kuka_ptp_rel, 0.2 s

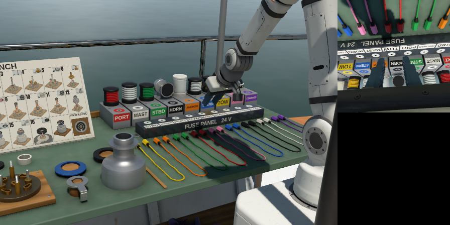R joints 0 13 130 6 -1 -7, 577 -5 999, 61 -1 -79, 0 100 -1, 31. Torso joints 497. Camera -517 771 1429, 82 -46 -34, -48 -88 3

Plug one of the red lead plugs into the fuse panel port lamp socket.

PTP_REL {A1 -1.80, A2 5.66, A3 2.44, A4 -4.53, A5 -13.24, A6 6.44}
